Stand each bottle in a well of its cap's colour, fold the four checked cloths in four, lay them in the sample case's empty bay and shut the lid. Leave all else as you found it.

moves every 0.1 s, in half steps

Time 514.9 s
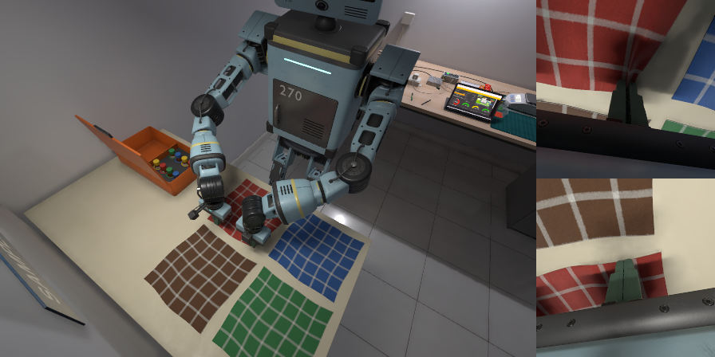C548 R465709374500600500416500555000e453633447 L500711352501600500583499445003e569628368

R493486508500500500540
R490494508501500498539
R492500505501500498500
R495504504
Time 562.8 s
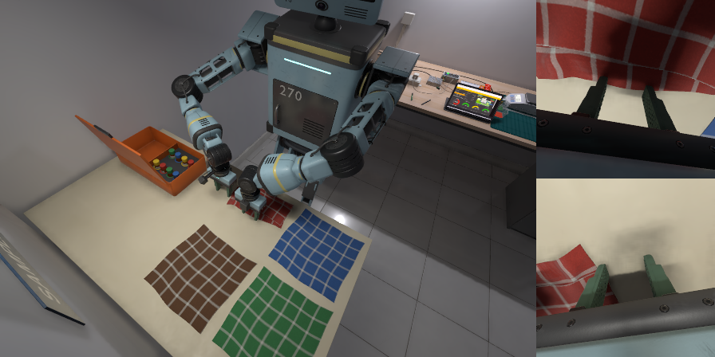C548 R466709412501600500416501555050e429630475 L496711384500600500584500445049e557612370

R493504489
R493504489
R493504489
R493504489 L502504501
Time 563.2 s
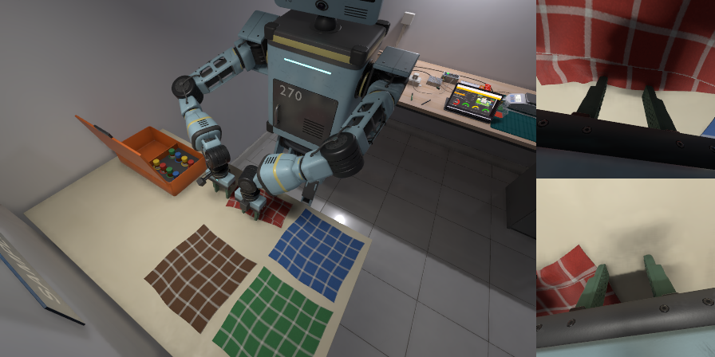C548 R465709409501600500416501555050e430630474 L496711384500600500584500445049e557612370

R492504490
R493504491
R494504490
R493504489 L501506498
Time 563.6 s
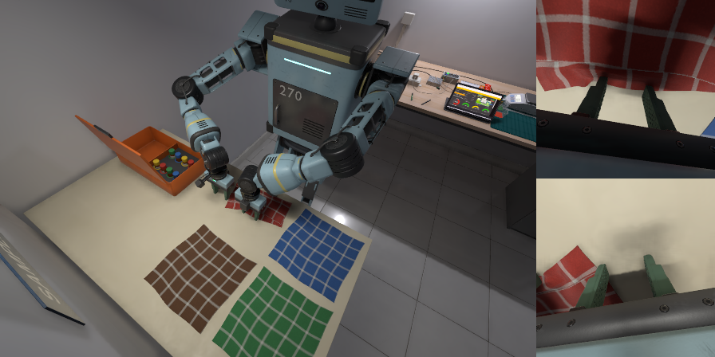C548 R464709407501600500416501555050e430630473 L496711384500600500584500445049e557612370

R492504490
R493504491 L500504500
R494506490
R495506492
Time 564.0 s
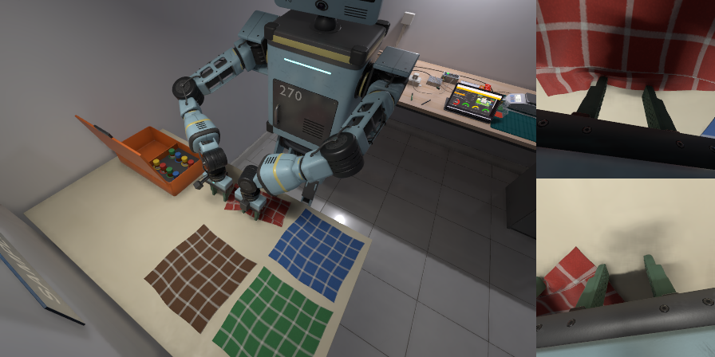C548 R463709405501600500416501555050e431630471 L496711384500600500584500445049e557612370

R497504498
L500506500
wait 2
L499504497
R497506501 L497504494
R497506501501500503500 L494506490
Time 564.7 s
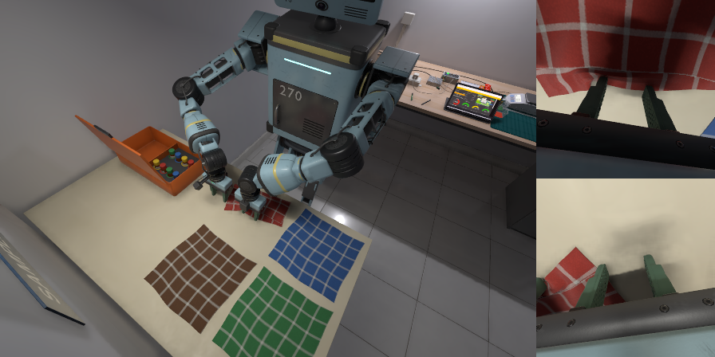C548 R463709405501600500416501555050e431630471 L496711383500600500584500445049e557612370

L494506490
L494504490
L493504489
L493506489
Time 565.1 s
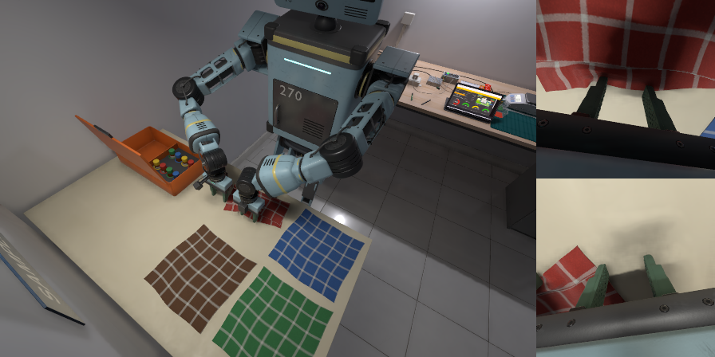C548 R463709405500600500416500555050e431630471 L494711381501600500584500445049e557613370

L493506489499500502500
L495506492
hold
L499506497
hold
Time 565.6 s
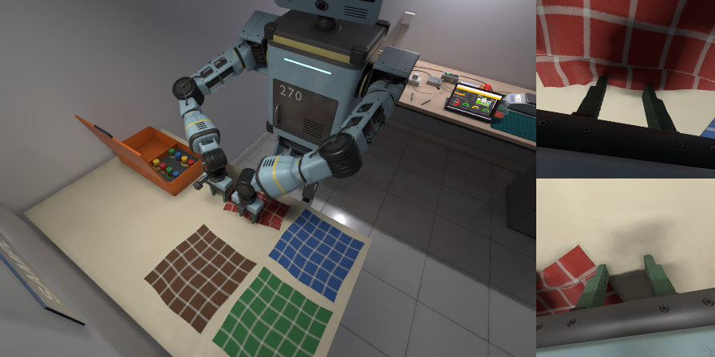C548 R463709405500600499416500555050e431630471 L494711380500600500584500445049e557613371

hold
R497490501 L499500497
R497476501503500502500 L499494497
R501466498502492501500 L498482499
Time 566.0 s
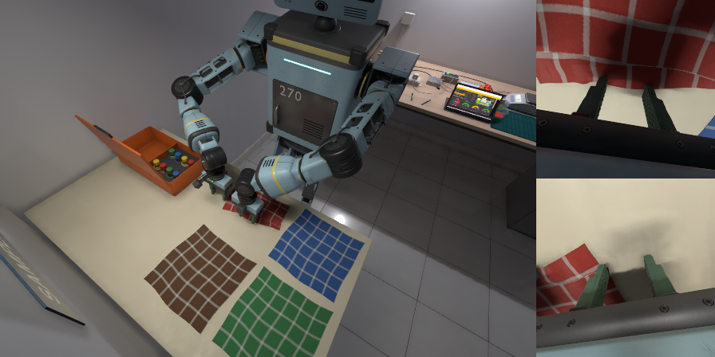C548 R462706405500600501416499554050e430629471 L493710380500600500584500445049e557613370

R502466501502484501500 L499474502
R505472503502476501500 L502472501
R509482505500470500500 L504474500
R512486507501466498500 L511476497
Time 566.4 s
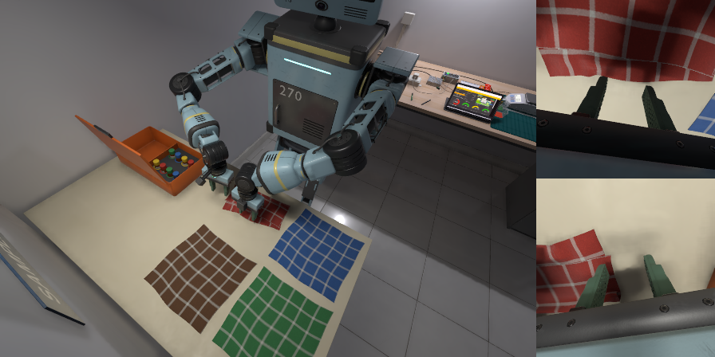C548 R464701406499600500407499536050e429626471 L494704380500600500584500445049e558609369

R514488508501466498500 L516480496
R517490510501468498500 L522482494
R517494510502468501500 L526486495
R518494508502466501500e500488493 L526488495
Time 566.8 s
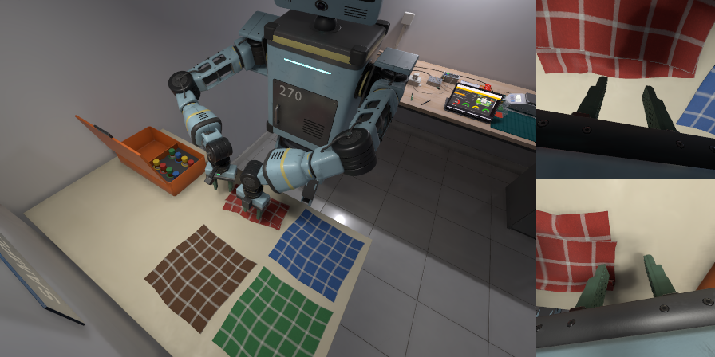C548 R468698408499600501401499512050e429624471 L499700379500600499584500445049e562605365

R518496508501466498500 L526490495
R517498510501468498500 L526490495
R517500510501468498500 L527492493
R517500507500468500500 L527492493
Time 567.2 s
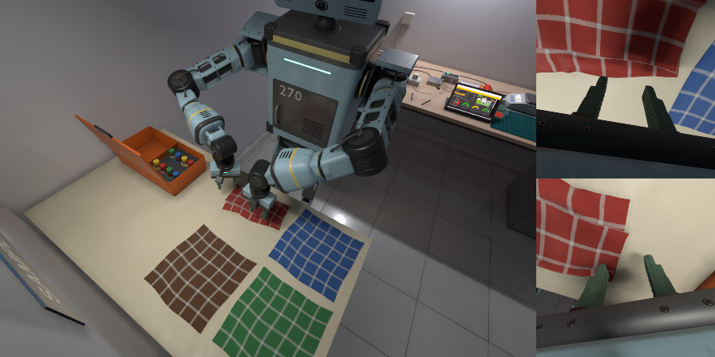C548 R471698410499600501401499487050e429623470 L505697377500600500584500445049e567602362

R515500506500468500500 L527492493
R514500508501466498500 L527494493
R514500508501466498500 L527494493
R515500506500468500500 L528494491
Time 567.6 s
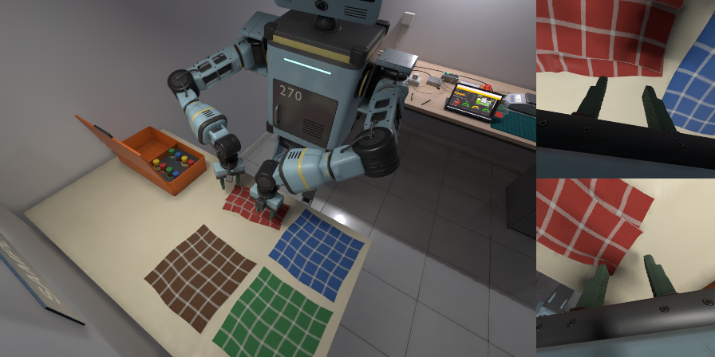C548 R474698411499600501407500462050e429622469 L511696376500600500584500445049e573600360

R515500506500468500500 L528494491
R515502506501466498500 L528496491
R515502506501466498500e501490491 L526496492
R515500506500468500500 L526496492
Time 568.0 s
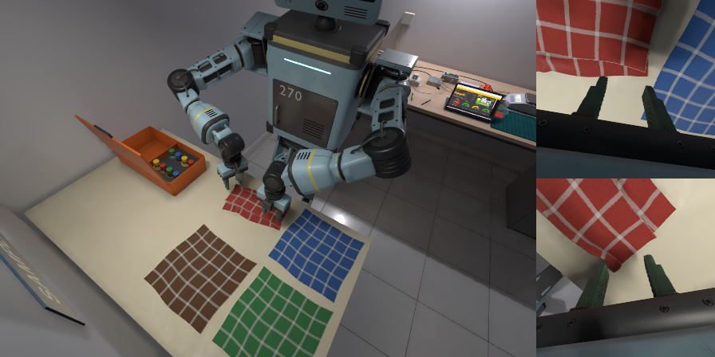C548 R478698413499600501420500440050e429621468 L517695374500600500584500445049e578598358

R513500505502468501500 L528498491e522488494
R513500505503468499500 L528498491
R512500507501470498500 L526498492
R512502507500474500500 L523500493
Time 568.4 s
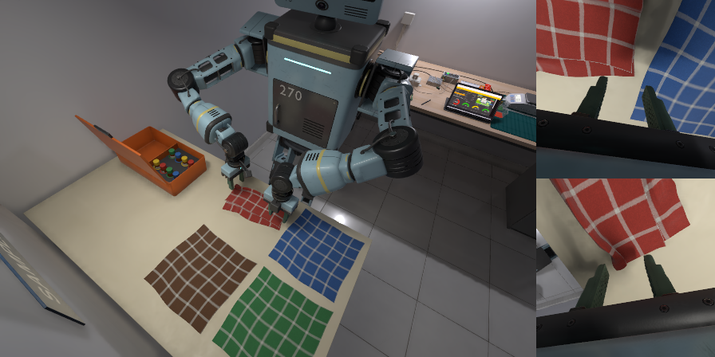C548 R480698414499600501436500423050e430620467 L522694372500600500584500445049e583596356

R510500503500478500500 L518500492
R508500502500484500500 L515500495
R505500503500488500500 L509500496
hold
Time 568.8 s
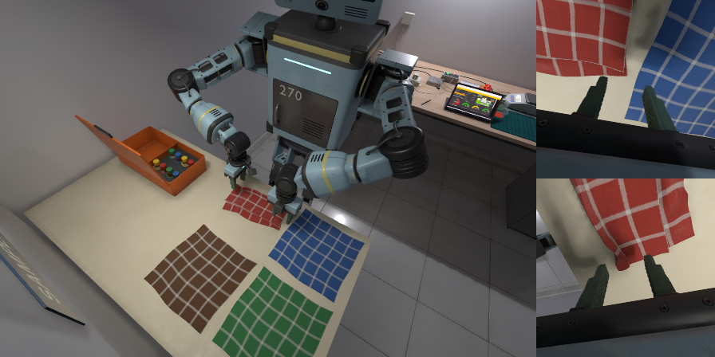C548 R482698415499600501445500417050e430620466 L525694371500600500584500445049e586595356

hold
hold
R500504504501494498500
R499510509501488498500 L502500501
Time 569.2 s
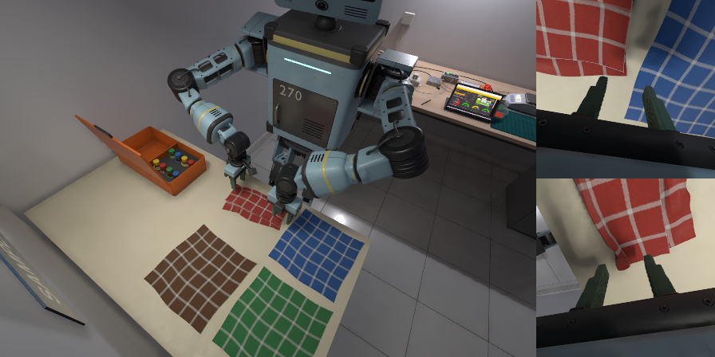C548 R482698415500600501448501415050e430620466 L525694371500600500584500445049e586595356

R497518512500480500500
R496522511500474500500
R496526502500470500500
R496528495500472500500
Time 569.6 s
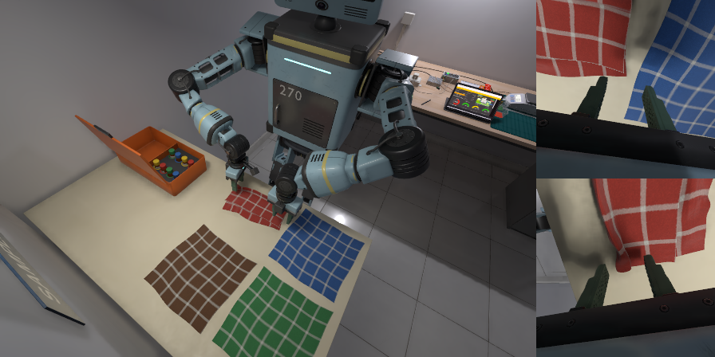C548 R481703416499600501465501406050e430621467 L525694371500600500584500445049e586595356

R495526485500478500500
R495520481500486500500
R495516481
R495514485
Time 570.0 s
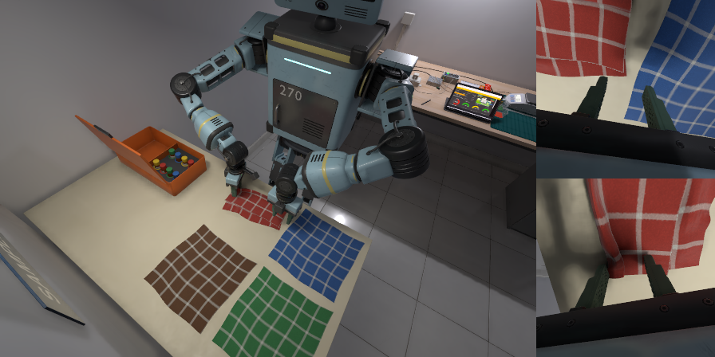C548 R480708413499600501474501404050e432623465 L525694371500600500584500445049e586595356

R497512489
R499508495
R499504497
hold
hold
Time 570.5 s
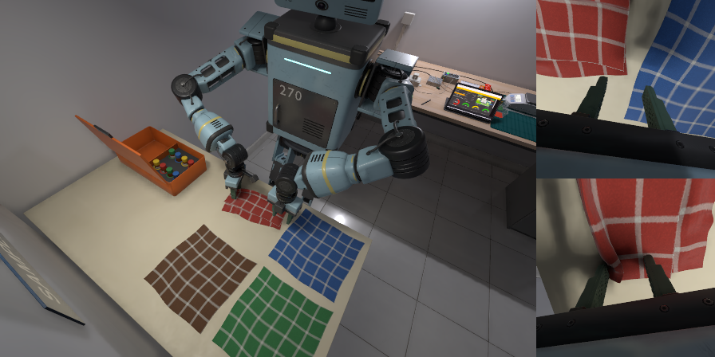C548 R480709411499600501473501404050e433624464 L525694371500600500584500445049e586595356

R500496500 L500500500500494500500
R502492501 L497500501500486500500
R501486503 L497500501500478500500
R501482503 L499500502500472500500
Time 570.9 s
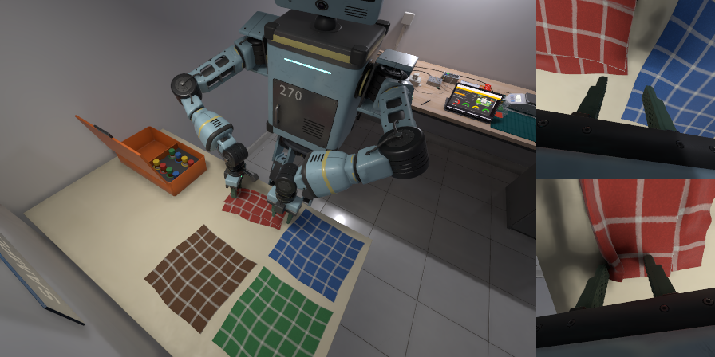C548 R480708412499600501473500404050e432623464 L525694371500600500589500453049e586595356

R502480501 L498500503500468500500
R502478501 L496500502500466500500
R502478501 L496500502500466500500
R502478501 L496500502502466501500e496498500
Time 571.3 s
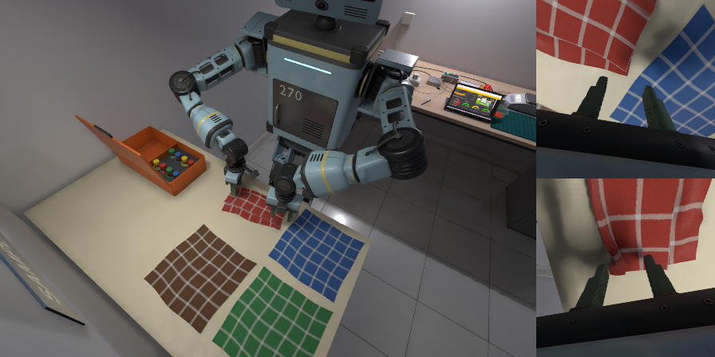C548 R480703412499600501473500404050e431621464 L524694372500600500597500477049e586596356

R500482500500502500500e495484497 L498502503502466501500
R498484499500506500500 L498500503500466500503
R499486497500508500500 L496498502500468500500
R498490499501508498500 L496500502500468500500
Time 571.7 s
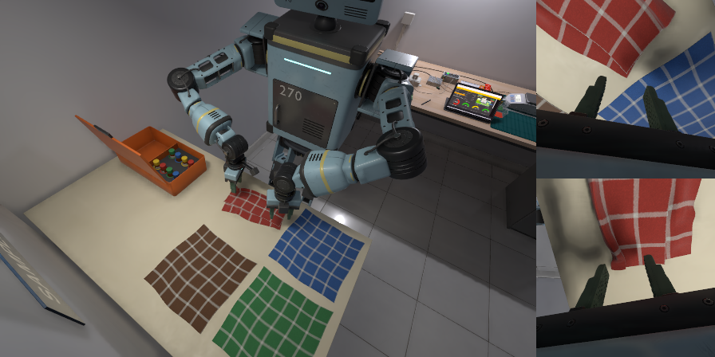C548 R480699412499600501470500405050e430618464 L524694372500600500600500502052e585596356

R497490498500510500500 L497500501500466500500
R495490497500510500503 L498500503500466500500
R496492495500510500500 L498500503500466500500
R494492494500510500500 L498502503500466500500
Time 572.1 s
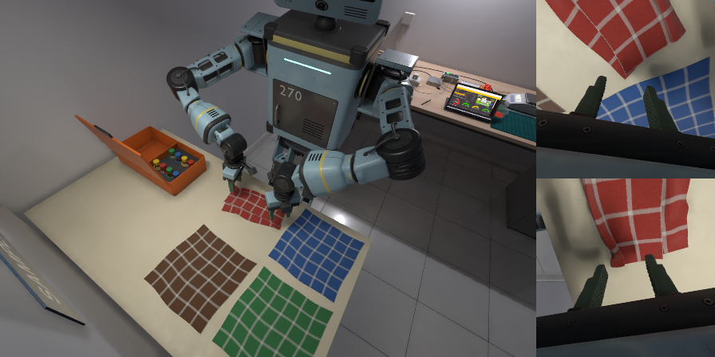C548 R479697411499600501463501407053e430617465 L523694373500600500596500528052e585597356

R494492494500510500500 L496500502500466500500
R492492493500510500500 L496500502500468500500
R493492491500510500500 L497500501500468500500
R492494490500508500500 L497500501500466500500e495498501
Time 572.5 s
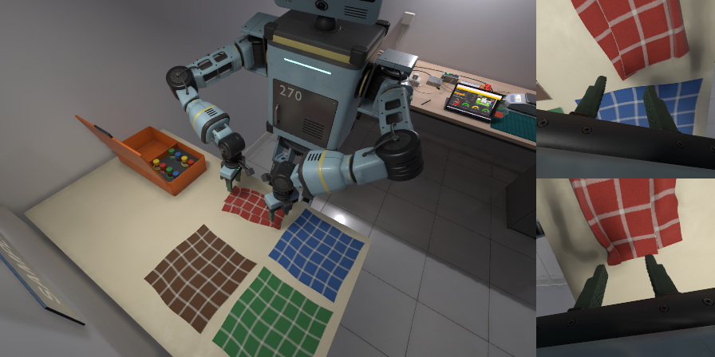C548 R478695410500600501456501410053e429617465 L523694373500600500586500551052e585598356

R492496490500508500500 L496500502500466500500
R492496490499510502500 L496500502500466500500
R490496489499510502500 L498500503500468500500
R490496489500508500500 L498500503500470500500
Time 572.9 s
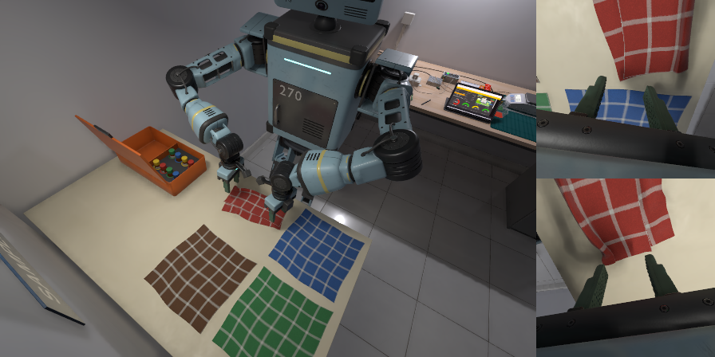C548 R476694408499600501450500413053e430616464 L522694374500600500570500571052e584598356

R491498492500508500500 L499500502500474500500
R492500493500508500500 L497500501500478500500
R494500494 L497500501500482500500
R496500495500502500500 L499500502500488500500
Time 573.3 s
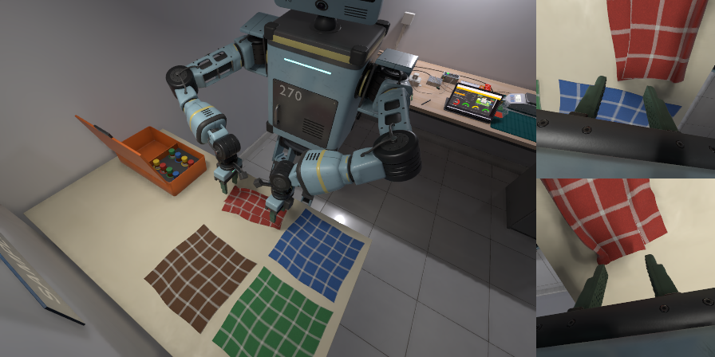C548 R474694406499600501446500416053e430616464 L521694374500600500557500582052e584598356

hold
hold
hold
B500501500
B500504500
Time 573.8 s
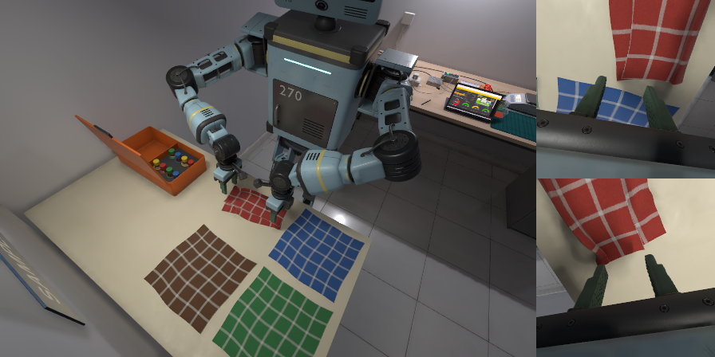C548 R474694406499600501445500416053e430616464 L522694374500600500555500583052e584599356

B500508500
B500512500
B501517500
B501521500
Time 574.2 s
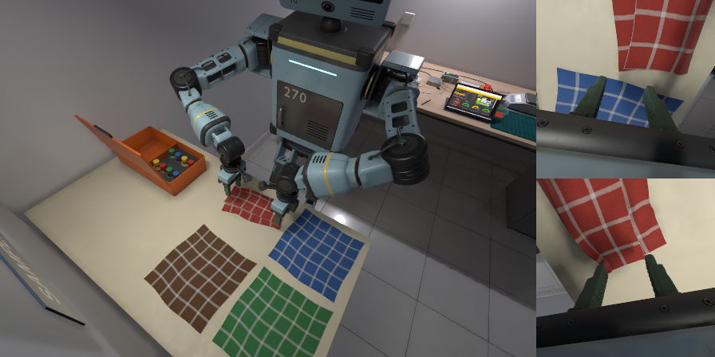C548 R479694402499600501445500416053e434616461 L527694371500600500555500583052e588599353

B500524500
B500527500
B500530500
B501533499
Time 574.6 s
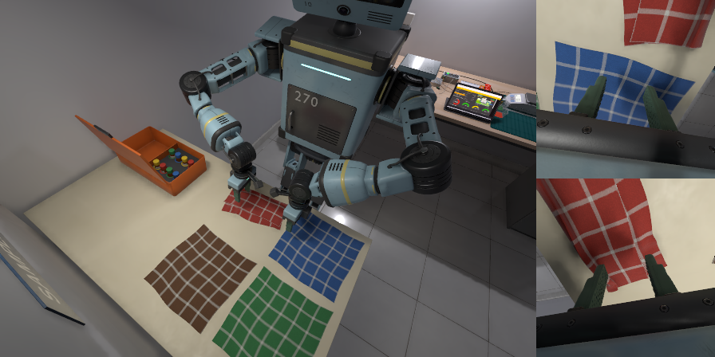C548 R488694397499600501445500416053e443616455 L535694365500600500555500583052e598599347

B501535499
B501536500
B500537500
B500538500
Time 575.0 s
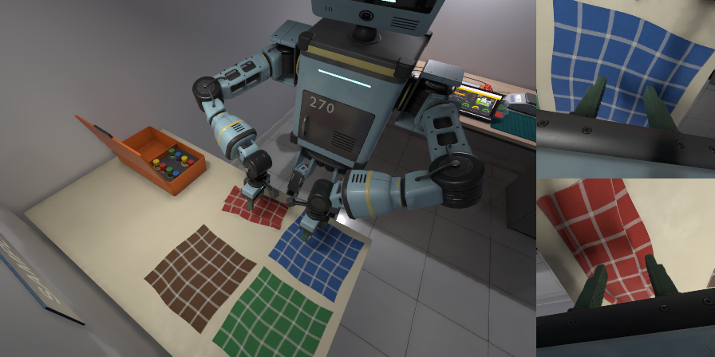C548 R502694387499600501445500416053e456616446 L550694355500600500555500583052e611599338

B500538500
B501537500
B501536500
B501535500
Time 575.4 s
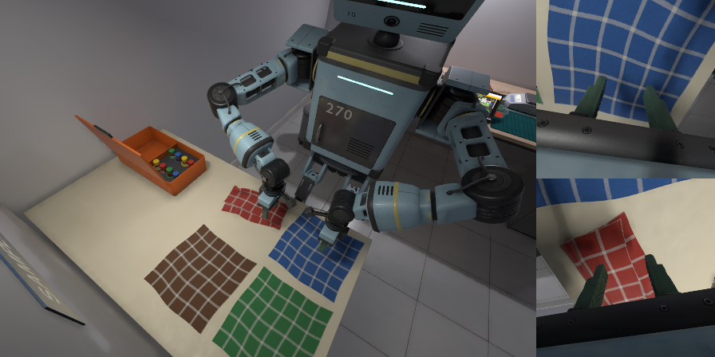C548 R516694377499600501445500416053e470616437 L563694346500600500555500583052e624599329

B500534500
B500531499
B500528499
B501525500
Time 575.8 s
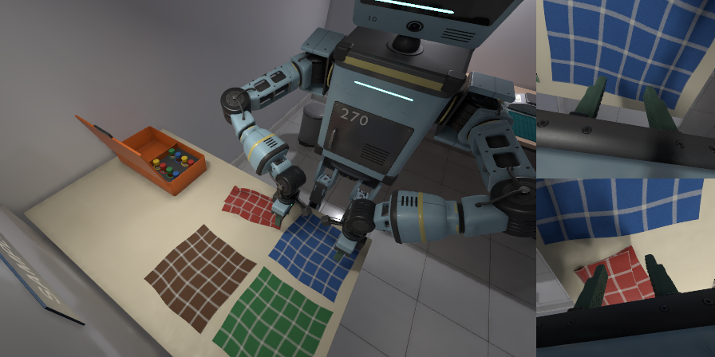C548 R527694370499600501445500416053e481616430 L574694339500600500555500583052e635599321

B501522500
B500518500
B500514500
B500510500
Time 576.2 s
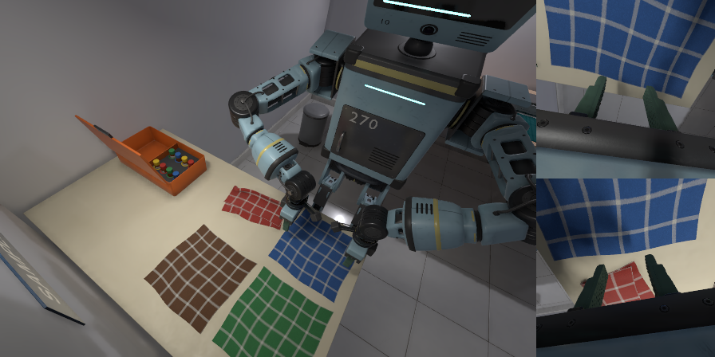C548 R533694366499600501445500416053e488616425 L580694334500600500555500583052e642599316

B500506500
hold
hold
hold
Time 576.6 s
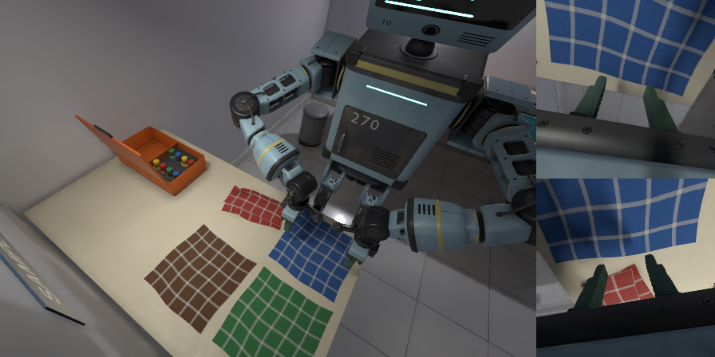C548 R533694365499600501445500416053e489616424 L581694334500600500555500583052e643599315

R504518505500502500500 L498518499500502500500
R509536505500504500500 L497538498500504500500
R509550505498506499500 L498554499500506500500
R505552503498506499500 L498556496500506500500
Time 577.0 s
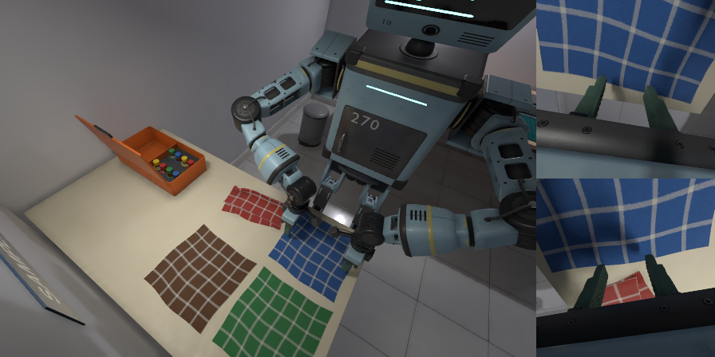C548 R535702366500600500442500418053e491620424 L581703333500600500558500581052e642603316

R502546504 L498548499
R502532501498502499500 L499534502
R502516501 L502518501
R500506500500500500500
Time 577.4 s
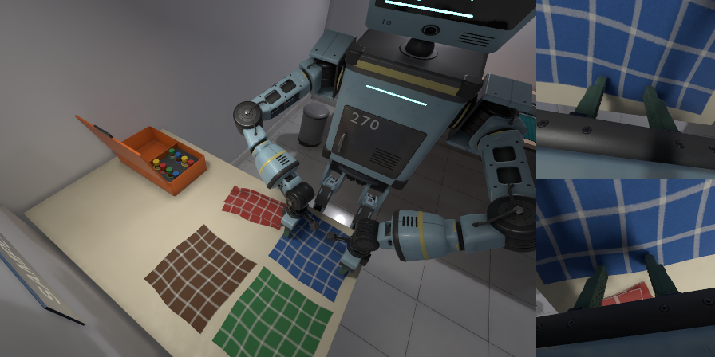C548 R535708367500600500441500419053e492625424 L581709333500600500559500581052e640609317

hold
hold
hold
R500506500 L500506500
R500510500 L498510499
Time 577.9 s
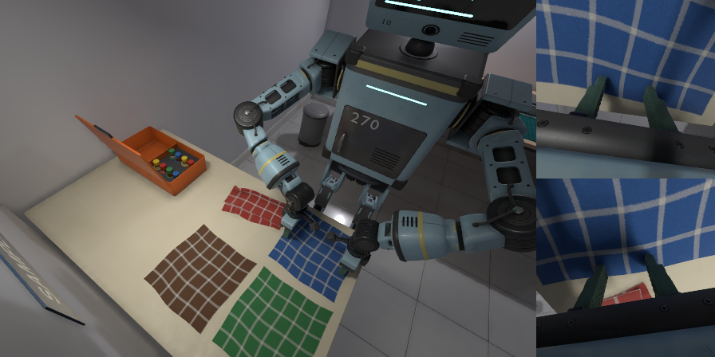C548 R535709367500600500441500419053e492625424 L581710333500600500559500581052e640609317

R502510501 L500510500
R500508500 L500508500
R500508500 L500506500
L500508500
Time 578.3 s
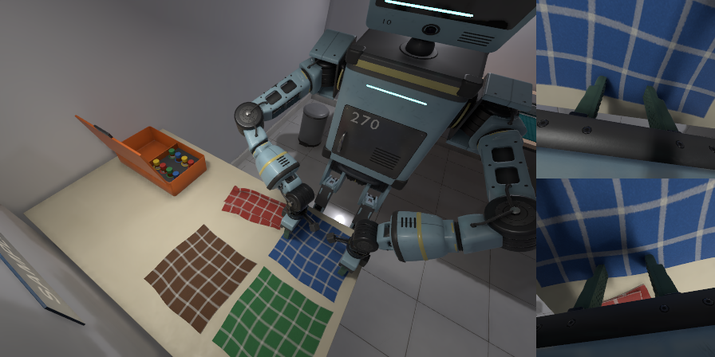C548 R535710366500600500441500419053e493625424 L580711333500600500559500581052e640610318

hold
R499508502500500500495 L500506500500500500495
hold
R499506502
L500504500
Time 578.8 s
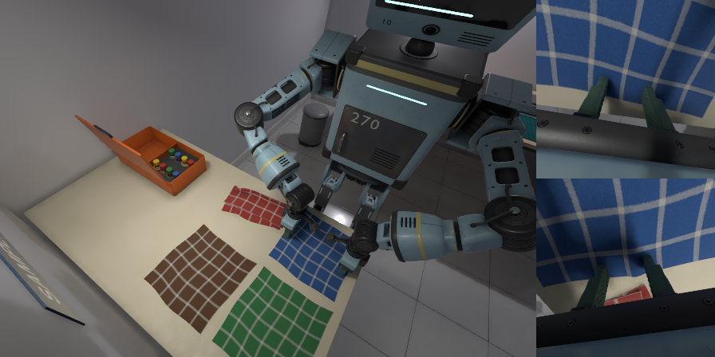C548 R535710367500600500441500419048e493625424 L580711333500600500559500581048e640610318

R498506499500500500494 L500504500500500500494
hold
R499504502500500500495 L501504498500500500495
hold
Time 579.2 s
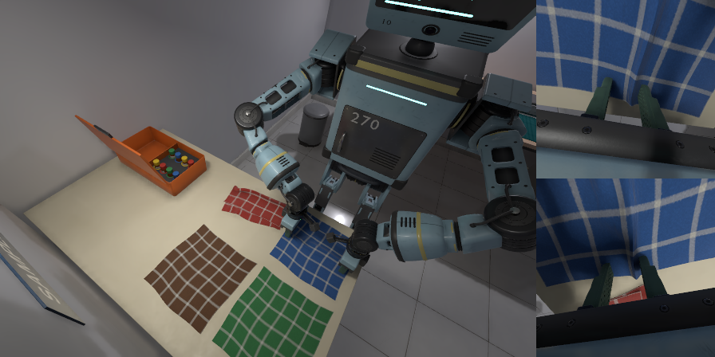C548 R535710367500600500441500419037e493626424 L580711334500600500559500581037e639610318

R497506501500500500494 L500504500500500500494
hold
R499506502
L500506500
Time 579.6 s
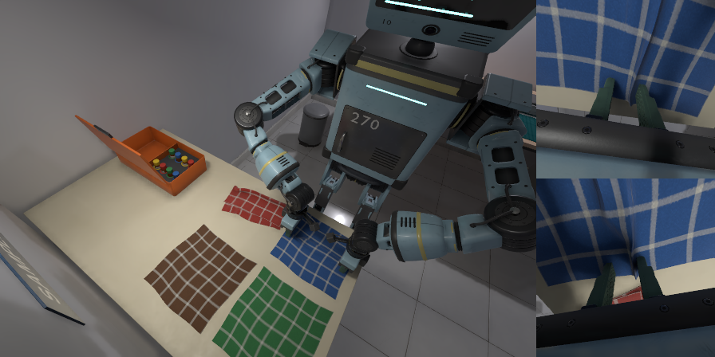C548 R535710366500600499442500419031e493625424 L580711333500600500559500581031e639610318

R499506502502502501494 L500506500500500500495
R499508502
R499508502500500500495 L501506498500500500494
hold
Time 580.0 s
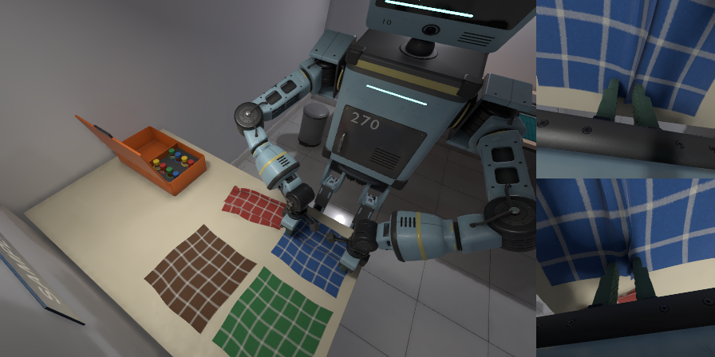C548 R535710366500600500441500419021e493626424 L580711334500600500559500581020e639610318

R497506501500500500494 L501506498500500500494
hold
R497508501502500501495 L501506498500500500495
hold
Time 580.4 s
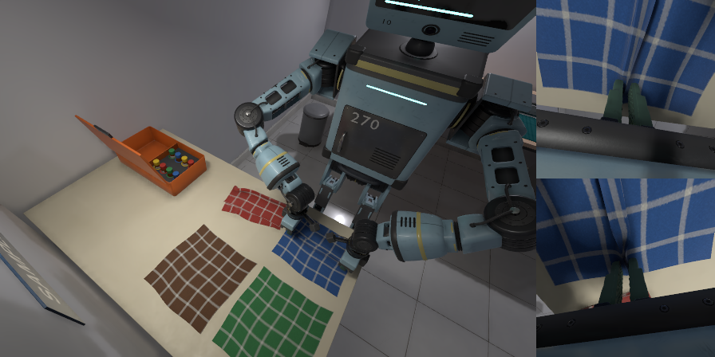C548 R535710366500600500441500419010e493626424 L580711333500600499559500581010e639610318

R499506502500500500496 L503506499500500500497
hold
L501506498500500500495
hold
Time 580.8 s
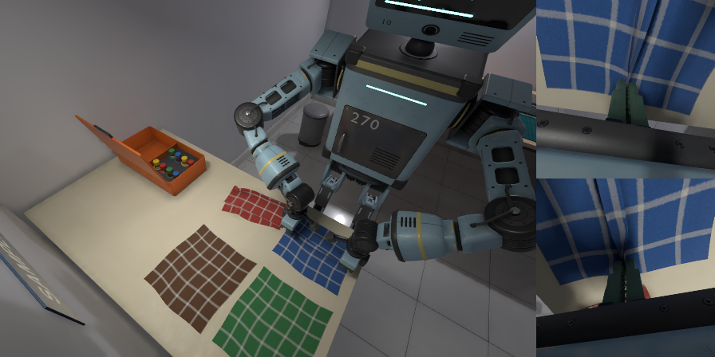C548 R535710366500600499442500419004e493626424 L580711334500600500559501581003e640610318

hold
R496508502
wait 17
L503508499
hold
L503506499501500498500
hold
hold
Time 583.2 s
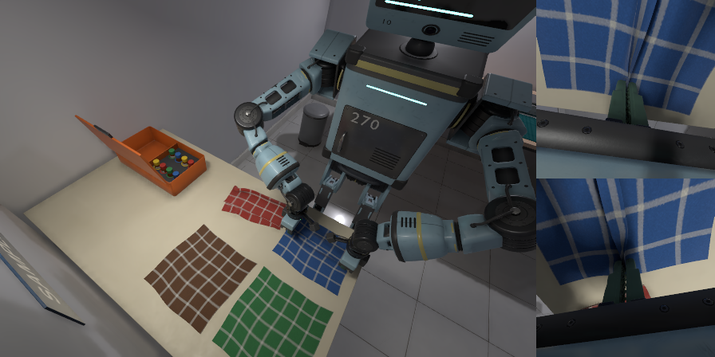C548 R535710366500600499441500419004e493626424 L580711334500600500559500581003e640610318

hold
hold
hold
hold
L503508499
hold
hold
L503506499
hold
hold
hold
hold
hold
R498506503
L503508499
R499508502
L503506499
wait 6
L503508499
hold
L503506499
hold
hold
R496494502 L503494499
R497480501 L503482499
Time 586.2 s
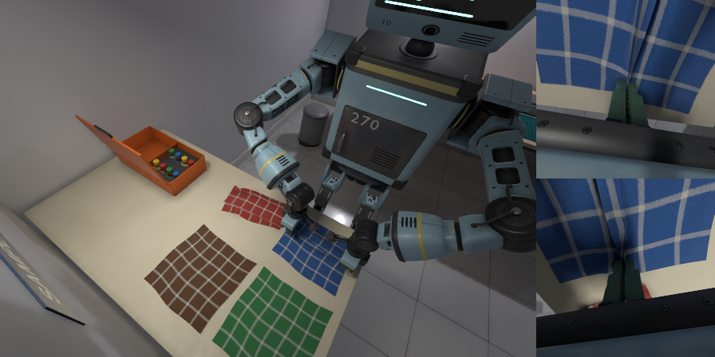C548 R535709367500600500441500419004e492625424 L580710334500600500559500581003e640610317

R498460499502502501495 L501462498
R499446502 L501448498
R499440502 L501442498
R499440502 L503442499
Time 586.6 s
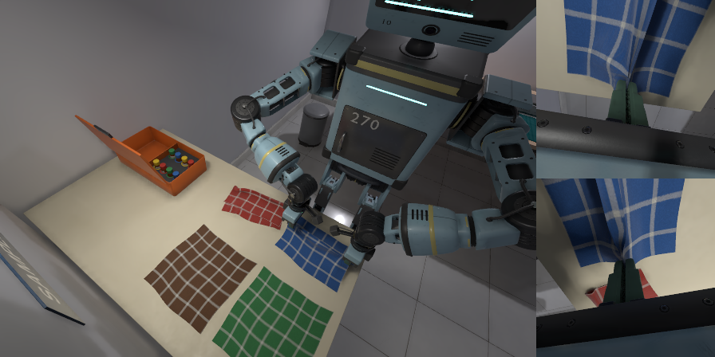C548 R535697366500600500441500419003e490620425 L580698334500600500559500581003e642603316

R498438499 L501442498
R498438496 L500440496
R493438491e494462494 L499440495
R489442484 L494442490
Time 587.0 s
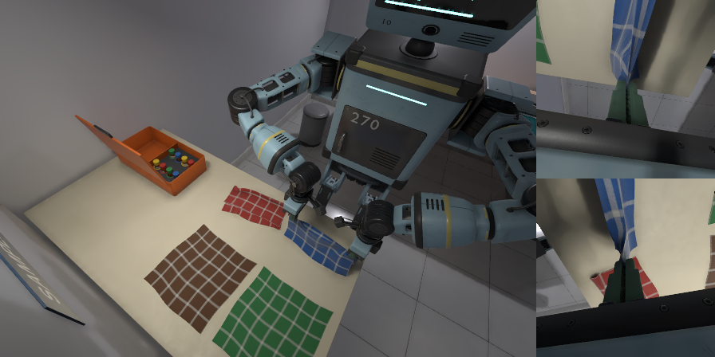C548 R534683365500600500441500419003e488613425 L580685333500600500559500581003e645595315

R481450473502498501500 L489450480501496498500
R474464461502496501500 L482458468e495474501
R469478454500496500500 L475472460500496500500
R467490453500496500500 L473486456498496499500
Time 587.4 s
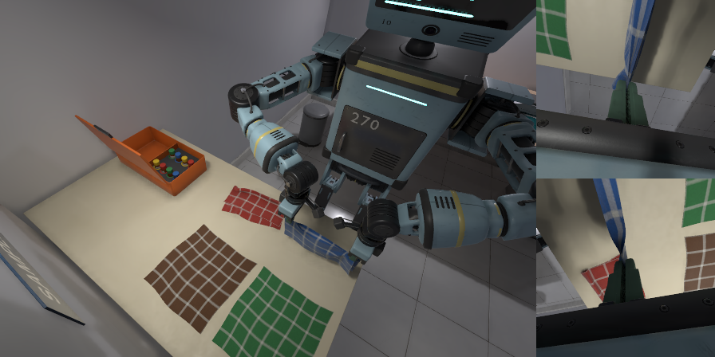C548 R529675357500600501443501418003e489608422 L575677326500600501557500582003e645590315

R470498457500496500500 L475496460498496499500
R475502464 L479498465500496500500
R481504473499498502500 L484502472
R486502480 L489502480
